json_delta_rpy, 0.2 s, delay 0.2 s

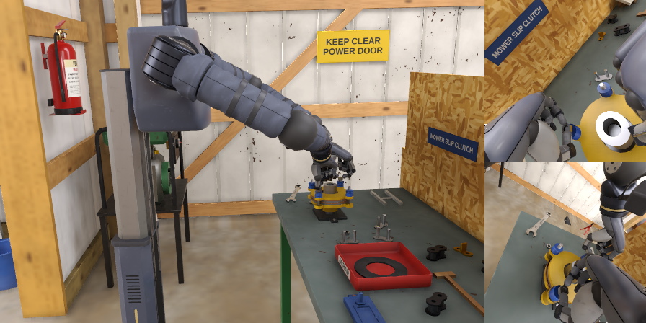R 475 145 117, 0 1 -100, 34 94 1, 5, tips 18 32 107, 18 59 108, 7 44 65, -10 42 57, -22 42 52. L 570 260 117, 1 0 -100, -97 25 -1, 5, tips 18 -32 106, 18 -60 108, 6 -45 65, -10 -42 57, -22 -41 52. Base. Camera 254 -1214 553, -3 97 -24, 100 2 -3

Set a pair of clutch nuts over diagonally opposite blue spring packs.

{"right": {"position": {"x": 0.1, "y": 0.8, "z": 1.0}, "grip": 0.06, "thumb": {"thumb_x": -0.4, "thumb_y": -4.8, "thumb_z": 1.6}, "index": {"index_x": -0.9, "index_y": 5.0, "index_z": 1.0}}, "left": {"position": {"x": 0.4, "y": 0.6, "z": 0.9}, "grip": 0.06, "thumb": {"thumb_x": 0.6, "thumb_y": 4.6, "thumb_z": 1.9}, "index": {"index_x": -1.0, "index_y": -6.0, "index_z": 1.0}}}
